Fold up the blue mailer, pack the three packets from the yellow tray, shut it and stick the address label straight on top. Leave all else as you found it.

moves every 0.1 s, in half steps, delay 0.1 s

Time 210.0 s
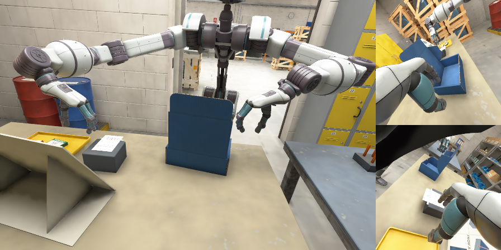C526 R398590421500600500596500473095t521501653i530616655m506616654e403536528 L566585424483598496596518520056t521480653i530404655m506404655e696534487

L533500502 B506484500
L536500501 B506484500
L536500501 B506484500
L537500502 B506483500
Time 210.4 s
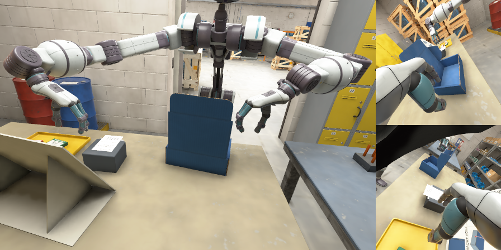C526 R391590420500600500596500473095t521501653i530616655m506616654e396536527 L566585424483598496596518520056t521480653i530404655m506404655e693531491

L536502501 B507483500
L535500503 B507483500
L535500503 B507483500
L536502501 B506484500
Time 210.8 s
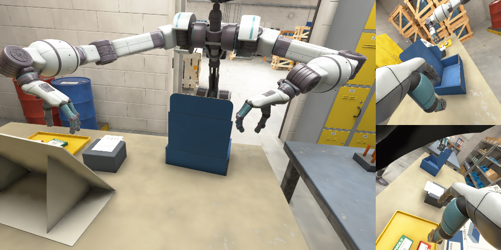C526 R383590419500600500596500473095t521501653i530616655m506616654e388536527 L566585424483598496596518520056t521480653i530404655m506404655e690528496

L536500501 B506484500
L535500503 B506484500
L533500502 B506484500
L530502503 B506485500
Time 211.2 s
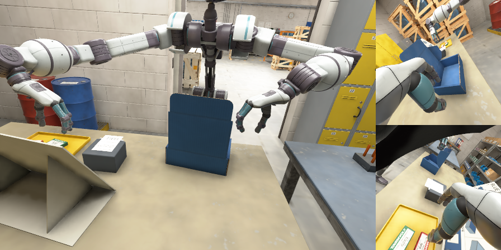C526 R376590419500600500596500473095t521501653i530616655m506616654e381536526 L566585424483598496596518520056t521480653i530404655m506404655e686525500

L531502501 B506486500
L530500500 B506486500
L529500502 B505487500
L527500501 B504488500
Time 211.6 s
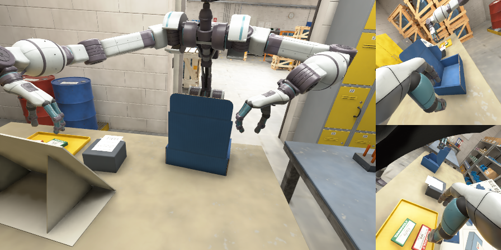C526 R370590418500600500596500473095t521501653i530616655m506616654e375536525 L566585424483598496596518520056t521480653i530404655m506404655e682523503

L524500502 B504489500
L522500501 B504489500
L520500502 B504490500
L518502501 B504491500
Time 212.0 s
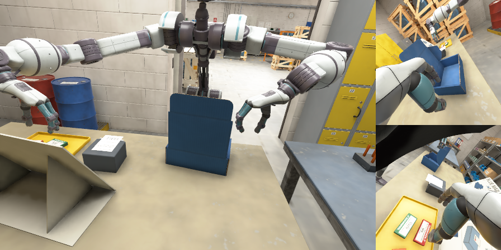C526 R365590418500600500596500473095t521501653i530616655m506616654e370536525 L566585424483598496596518520056t521480653i530404655m506404655e679521506

L515500502 B503493500
L515500502 B502494500
L512500502 B502495500
L511502501 B502496500
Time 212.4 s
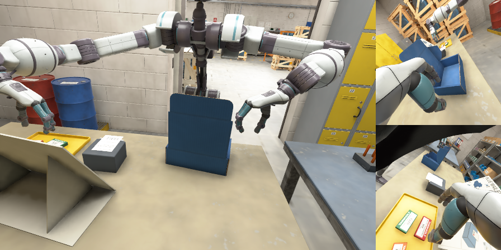C526 R362590417500600500596500473095t521501653i530616655m506616654e367536525 L566585424483598496596518520056t521480653i530404655m506404655e677519507

B501497500
L503500499
hold
hold
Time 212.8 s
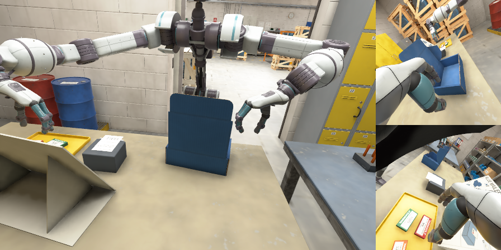C526 R361590417500600500596500473095t521501653i530616655m506616654e366536525 L565585424483598496596517520056t521480653i530404655m506404655e677519507

hold
hold
hold
hold
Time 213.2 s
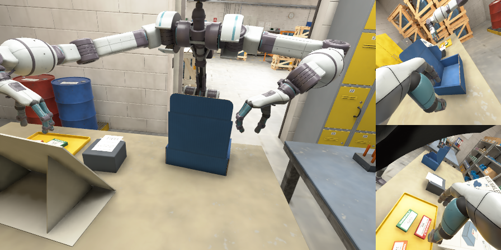C526 R361590417500600500596500473095t521501653i530616655m506616654e367536525 L566585424483598496596518520056t521480653i530404655m506404655e677519507

hold
hold
R497538501
R496578500
R495602502
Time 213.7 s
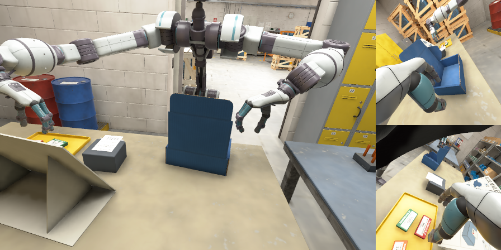C526 R361595418500600500596500473095t521501653i530616655m506616654e368540524 L566585424483598496596518520056t521480653i530404655m506404655e677519507

R495592502
R497578501
R499562502e511518492
R499548502
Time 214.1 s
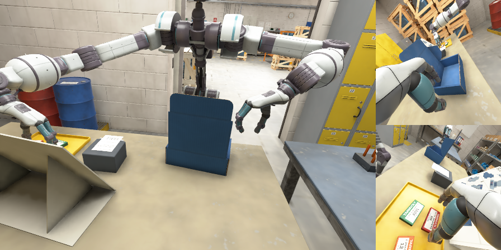C526 R360613418500600500596500473095t521501653i530616655m506616654e371546522 L565585424483598496596517520056t521480653i530404655m506404655e677519507

R500540500
R501526498498500499500
R500510500
hold
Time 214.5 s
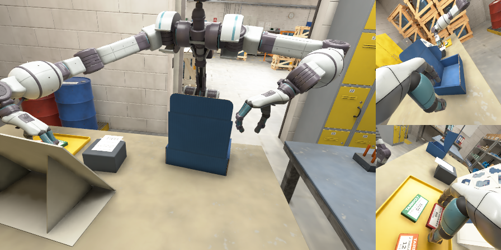C526 R360619418501600500596499473095t521501653i530616655m506616654e373548521 L566585424483598496596518520056t521480653i530404655m506404655e677519507

R499502502t500501500i500498500m500498500
Rt500502500m500499500
Rt500507500i500496500m500497500
Rt501512501i500493501m500496500
Rt501513501i500492501m500494500
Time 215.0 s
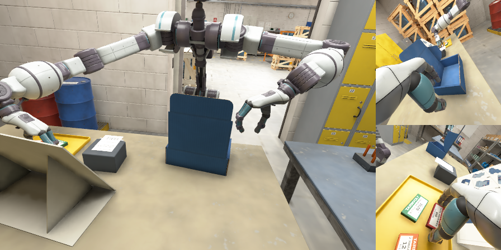C526 R360619418500600500596500473090t521503653i530612655m506614654e373548521 L566585424483598496596518520056t521480653i530404655m506404655e677519507

Rt501512500i500493500m500495500
Rt500510500i500495500m500496500
Rt500509500i500494500m500496500
Rt500510500i500493500m500496500
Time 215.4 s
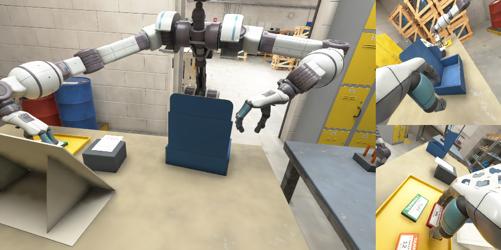C526 R360619418500600500596500473077t521510654i530607655m506608654e372548522 L566585424483598496596518520056t521480653i530404655m506404655e677519507

Rm500496500
hold
Ri500493500
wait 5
R504476502
R513450505
R537436511500504500500t501511500
R564444521500506500500e461490563
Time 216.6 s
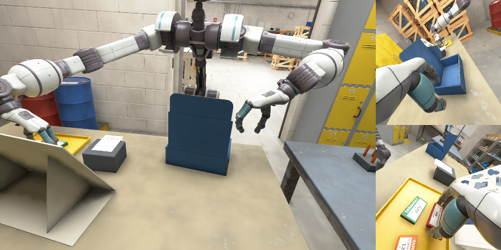C526 R362613418500600500596500473076t521510654i530606655m506607654e369546526 L565585424483598496596518520056t521480653i530404655m506404655e677519507

R587454530501508498500e462494573
R598458534499510497500e466498570
R605462533499512497500e471498564
R607462534499512497500e474496554
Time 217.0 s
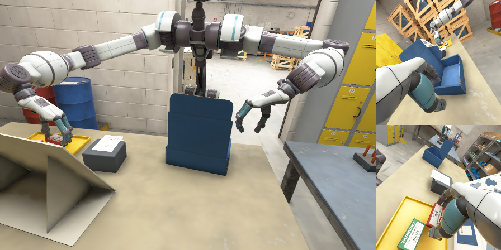C526 R380604424499600500594501467076t521511654i530606655m506607654e361545540 L566585424483598496596518520056t521480653i530404655m506404655e677519507

R607462534500510496500e479494546
R606462536500510496500
R605460533499510497500
R605462533499512497500
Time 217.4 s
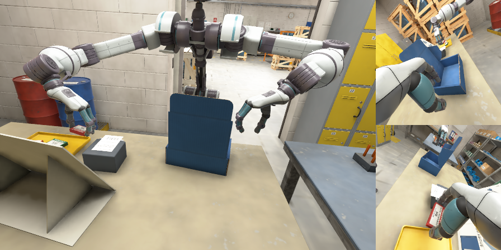C526 R401596431499600500591501459076t521511654i530606655m506607654e357543548 L566585424483598496596518520056t521480653i530404655m506404655e677519507

R605460533501512498500
R604462535502510496500e495488509
R605462533499510497500e496486503
R605462533499510497500
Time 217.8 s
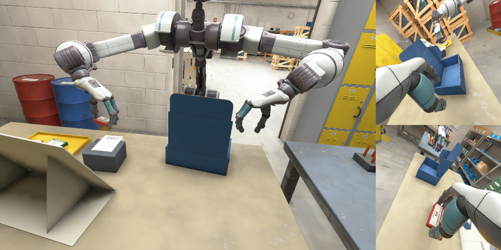C526 R423588438499600500588501452076t521511654i530606655m506607654e356541550 L566585424483598496596518520056t521480653i530404655m506404655e677519507

R606462536501510498500
R604460535501510498500
R603460532501510498500
R603462532499510497500
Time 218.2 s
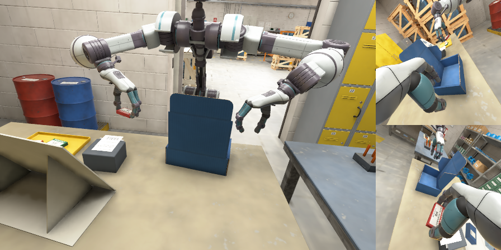C526 R444580446499600500584501445076t521511654i530606655m506607654e357540547 L566585424483598496596518520056t521480653i530404655m506404655e677519507

R605462533499510497500e512494461
R603464532501512498500
R602472522500510500500
R599488507500510500500
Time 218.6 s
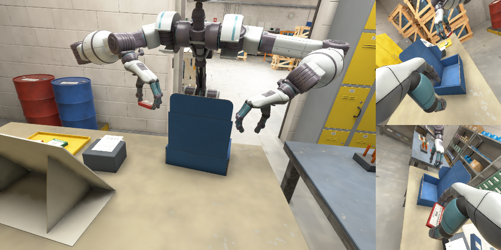C526 R466572452500600500579500439076t521511654i530606655m506607654e361540537 L565585424483598496596517520056t521480653i530404655m506404655e677519507

R593514481501510498500
R587536459501510498500
R585550446498510499500e560538424
R585554442498510499500e566536427
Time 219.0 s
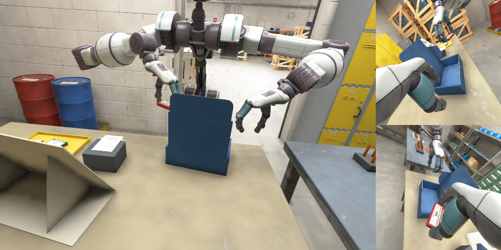C526 R485576448500600501574501433076t521511654i530606655m506607654e372547521 L566585424483598496596517520056t521480653i530404655m506404655e677519507

R585554442498512499500
R583554441498512499500
R582558442498510499500
R577560444498510499500
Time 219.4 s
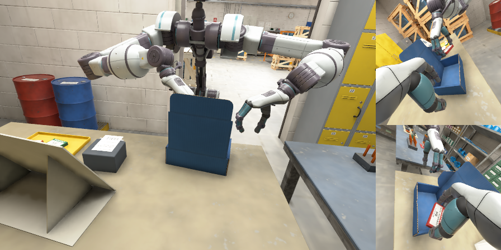C526 R502587436500600501569500427076t522511654i530606655m506607654e388555507 L566585424483598496596517520056t521480653i530404655m506404655e677519507

R561572456497508501500e560540467
R541586470497506501500e543542487
R518596485e525546509
R503600495e512548523
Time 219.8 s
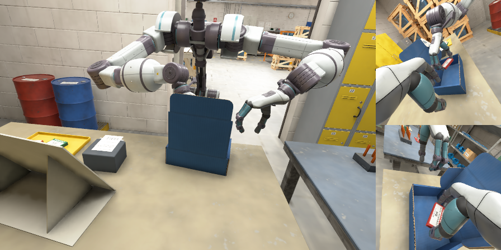C526 R514602428500600501565501424076t522511654i530606655m506607654e398563503 L566585424483598496596517520056t521480653i530404655m506404655e677519507

R498588499e505542523
R497566501
R498534499
R498512499
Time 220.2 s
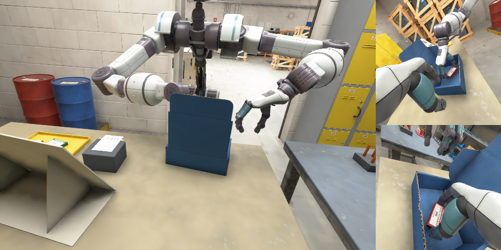C526 R514619428500600500565500424076t522511654i530606655m506607654e399570507 L565585424483598496596517520056t521480653i530404655m506404655e677519507

hold
hold
hold
hold
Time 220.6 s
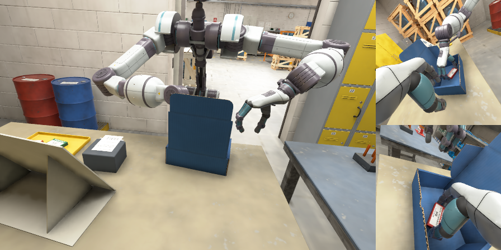C526 R514619428500600500565500424076t522511654i530606655m506607654e399570507 L566585424483598496596518520056t521480653i530404655m506404655e677519507

R499500502
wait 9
Rt501506500i500496500m500498500
Rt499500500i500499500m500499500
Rt500499500i500501500m500501500
Ri500501500
Rt500499500i500501500m500502500
Ri500501500m500502500
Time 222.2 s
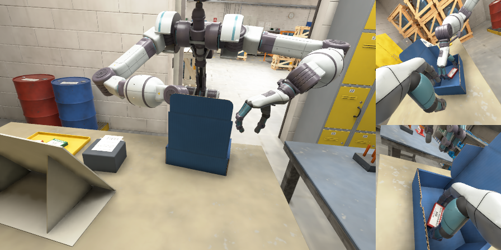C526 R514619428500600500565500424079t521509654i530608655m506608654e399570507 L566585424483598496596518520056t521480653i530404655m506404655e677519507

R499476502t500499500i500502500
R497432501
R491402504t500499500m500501500
R481398514500498500500t500498500i500501500e472446489
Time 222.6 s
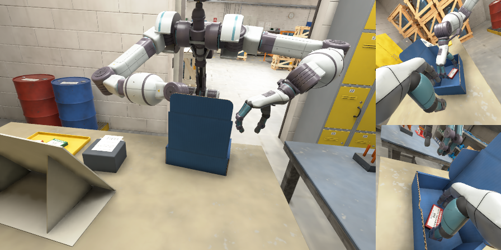C526 R514610428500600499565499424081t521508654i530609655m506610654e397565505 L565585424483598496596518520056t521480653i530404655m506404655e677519507

R462416527502496501500
R443428537502492501500
R428442547502490501500t500499499
R419446556500490500500
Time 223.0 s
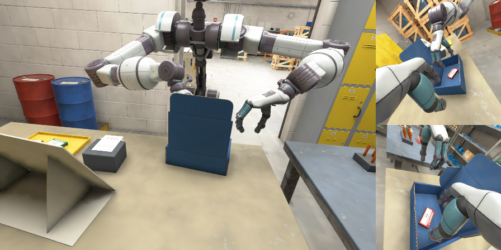C526 R505594434500600499568500426084t521506654i530610655m506610654e386556509 L566585424483598496596518520056t521480653i530404655m506404655e677519507

R415450558501490498500t500499500i500501500m500501500
R413452559503490499500t500499500e424454572
R412458552502490501500t500499500
R410466544502490501500
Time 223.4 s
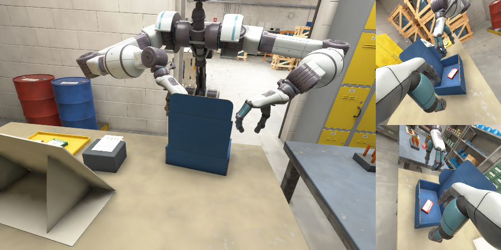C526 R487583446500600499573499431086t521505653i530611655m506611654e371548524 L565585424483598496596518520056t521480653i530404655m506404655e677519508

R404482529503488499500t500499500m500501500
R398496515503488499500
R393512500502490501500
R391522490502490501500e466480566
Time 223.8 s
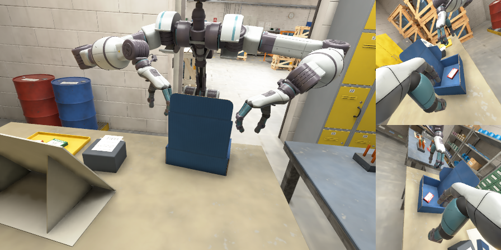C526 R468580451500600499578499437087t521504653i530611655m506612654e360543540 L566585424483598496596518520056t521480653i530404655m506404655e677519508

R390526485502490501500e473482558
R388526484502490501500e478486552
R388528484502490501500i500501500e484492546
R388528484500490500500e488494539
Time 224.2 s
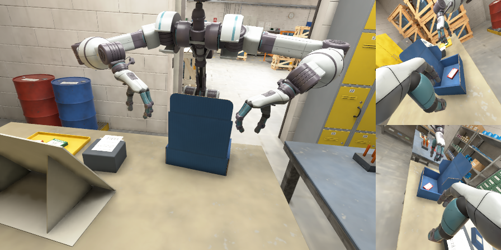C526 R445585448500600500583500444087t521504653i530611655m506612654e355540551 L566585424483598496596518520056t521480653i530404655m506404655e677519507

R390528485500490500500e491494534
R390528485502490501500
R391524483501490503500t500499500i500501500m500501500
R391528486501490503500
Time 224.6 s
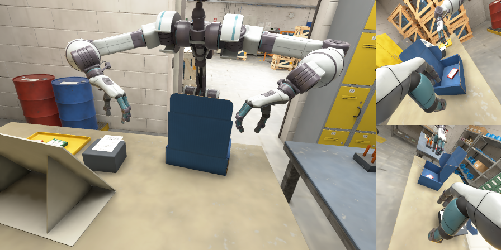C526 R422590444501600500587499450088t521504653i530612655m506612654e354540557 L565585424483598496596518520056t521480653i530404655m506404655e677519507

R390528485500490500500
R390526485500490500500e500500500
R390526485501490503500e500498491
R391526483501490503500e503502486
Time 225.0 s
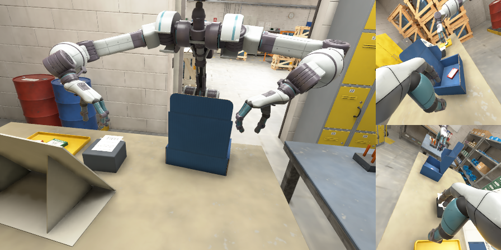C526 R399596441501600500590499457089t521503653i530612655m506613654e354540558 L565585424483598496596518520056t521480653i530404655m506404655e677519507

R392528484501490503500e507506479
R391526483499490502500e508504473
R392526484501490503500
R394526485501490503500
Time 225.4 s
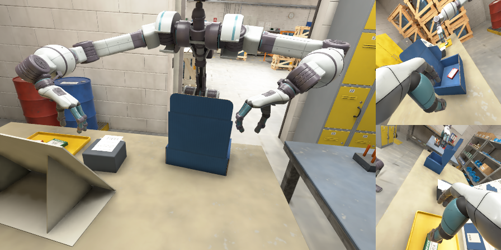C526 R377601438501600499593499464089t521503653i530612655m506613654e356542552 L566585424483598496596517520056t521480653i530404655m506404655e677519507

R420520488
R460512494501498503500
hold
hold
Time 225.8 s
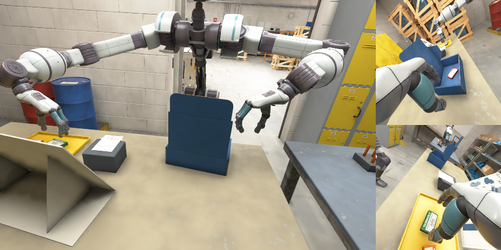C526 R363605436501600500595499467089t521503653i530612655m506613654e357543548 L565585424483598496596517520056t521480653i530404655m506404655e677519507

hold
hold
R501538498500498500500t500499500i500501500m500501500
R502572496
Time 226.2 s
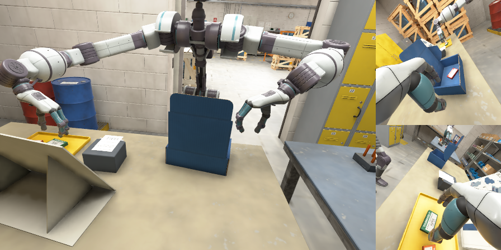C526 R363605436500600500595500467089t521503653i530612655m506613654e358543548 L566585424483598496596518520056t521480653i530404655m506404655e677519507

R503582499e512526491
R501558498
R500530500
hold
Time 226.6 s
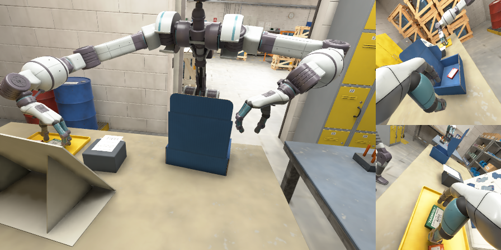C526 R364619435501600500595499468091t521502653i530613655m506613654e360548546 L565585424483598496596517520056t521480653i530404655m506404655e677519507

R499500502
Rt500502500m500498500
Rt500501500i500502500m500499500
Rt500505500i500499500m500498500
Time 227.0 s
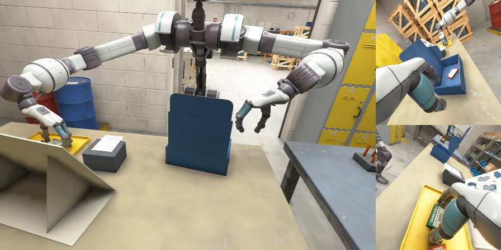C526 R364619435500600500595500468090t521503653i530614655m506613654e360548546 L566585424483598496596518520056t521480653i530404655m506404655e677519507

Rt500509501i500495500m500497500
Rt501512501i499492500m500496500
Rt501511500i500493500m500495500
Rt500509500i500495500m500496500
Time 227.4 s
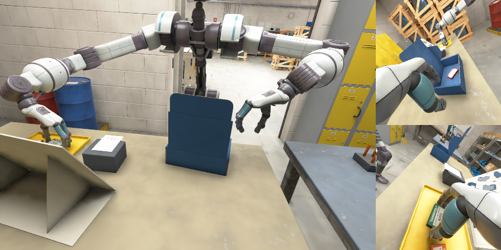C526 R364619436500600500595500468075t522512654i530607655m506609654e360548546 L566585424483598496596518520056t521480653i530404655m506404655e677519507

Rt500508499i500495500m500495500
Rt500503500i500497500
Rt500504500i500496500
Rt500505500
Rt500509499i500494499m500497499
hold
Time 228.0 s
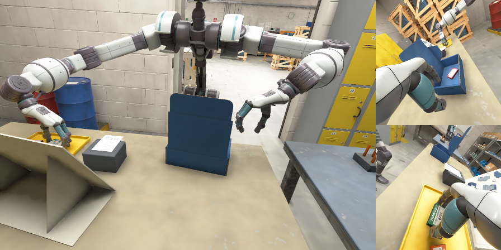C526 R364619435500600500595500468071t522513654i530605655m506605654e360548546 L566585424483598496596518520056t521480653i530404655m506404655e677519507

Rt500512499i500493500m500495500
Ri500492500m500494500
hold
Rt501512499
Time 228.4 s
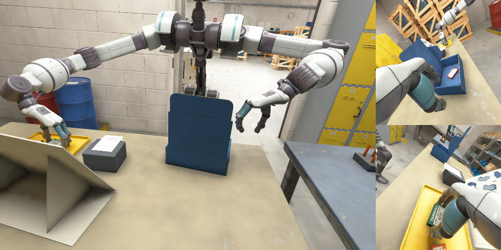C526 R364619435500600500595500468071t522513653i530604655m506604654e360548546 L566585424483598496596518520056t521480653i530404655m506404655e677519507

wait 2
R504474502
R511450506
R533440518500504500500
R559454535500506500500
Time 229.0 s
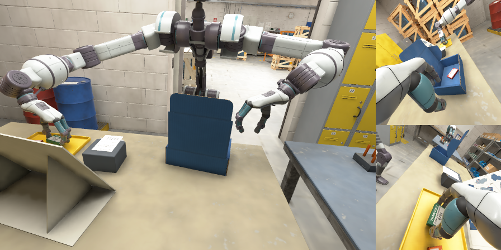C526 R367612437500600500595500467070t522513653i530604655m506604654e358545549 L565585424483598496596518520056t521480653i530404655m506404655e677519507

R579464548500508500500e475478571
R589470554499510497500e476476573
R596474558499510497500
R598476559501510498500
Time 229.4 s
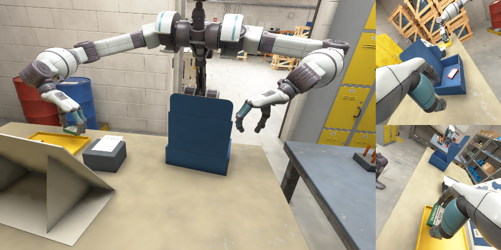C526 R384605448499600500592501461070t522514653i530604655m506604654e352541564 L565585424483598496596518520056t521480653i530404655m506404655e677519507

R597474556501510498500
R598474554500510496500
R599476552500510496500
R601476544499510497500e493482528
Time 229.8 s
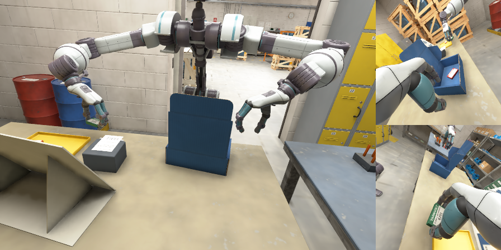C526 R404600459499600500589501454070t522514653i530604655m506604654e350537574 L566585424483598496596518520056t521480653i530404655m506404655e677519507

R606480527501510498500e497490505
R609484510501510498500
R613486498501510498500
R613488494499510497500
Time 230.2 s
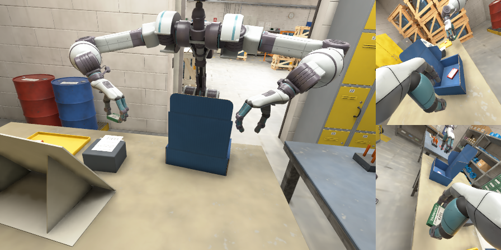C526 R426597462499600500585501448070t522514653i530604655m506604654e350537572 L566585424483598496596518520056t521480653i530404655m506404655e677519507

R614488492499510497500
R613486494498510499500e516526442
R613486494498510499500e520526435
R613486494500510500500e524528428
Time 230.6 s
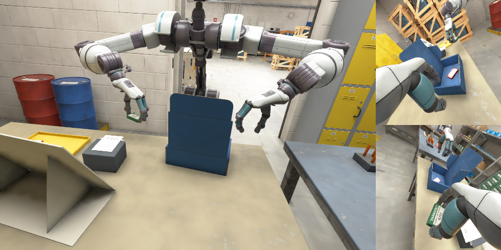C526 R449594461500600500581500441070t522514653i530604655m506604654e354543560 L565585424483598496596517520056t521480653i530404655m506404655e677519507

R612488491501510498500e532532422
R610490483498510499500e537536416
R602494467498510499500e547538407
R598500451498510499500e557540401
